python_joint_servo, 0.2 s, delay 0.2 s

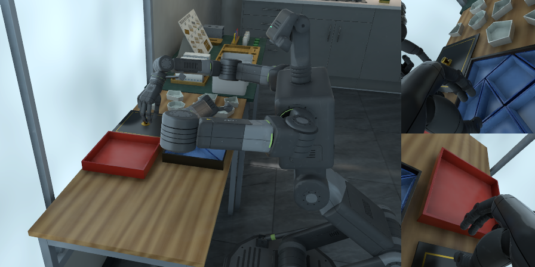R joints 90 37 -71 74 104 -68 -41, 606 -132 100, 1 7 -100, 28 96 7, 31, tips 15 24 125, 24 70 125, 6 70 125, -10 41 66, -21 39 60. L joints 109 25 -104 122 47 -48 64, 427 -69 84, 14 -13 -98, -58 79 -18, 31, tips 15 -24 124, 24 -70 125, 6 -70 125, -10 -41 65, -22 -40 58. Torso joints 174. Base. Camera 146 1173 797, 17 -86 -49, -98 -21 2
right.servo_j([1.562, 0.641, -1.232, 1.297, 1.821, -1.193, -0.721])
right.gripper.move(0.031)
right.move_thumb(0.015, 0.024, 0.125)
right.move_index(0.024, 0.070, 0.125)
right.move_middle(0.006, 0.070, 0.125)
right.move_ring(-0.010, 0.041, 0.066)
right.move_little(-0.021, 0.039, 0.060)
left.servo_j([1.900, 0.434, -1.821, 2.136, 0.819, -0.843, 1.116])
left.gripper.move(0.031)
left.move_thumb(0.015, -0.024, 0.124)
left.move_index(0.024, -0.070, 0.125)
left.move_middle(0.006, -0.070, 0.125)
left.move_ring(-0.010, -0.041, 0.065)
left.move_little(-0.022, -0.040, 0.058)
torso.move(0.174)
base.move(0.000, 0.000, 0.000)

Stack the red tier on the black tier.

right.servo_j([1.564, 0.359, -1.217, 0.873, 1.910, -1.343, -1.136])
right.move_index(0.024, 0.070, 0.126)
right.move_middle(0.006, 0.069, 0.125)
right.move_little(-0.022, 0.039, 0.060)
left.servo_j([2.051, 0.597, -2.001, 1.912, 1.526, -0.456, 0.239])
left.move_index(0.024, -0.070, 0.126)
left.move_ring(-0.010, -0.040, 0.065)
left.move_little(-0.022, -0.040, 0.059)
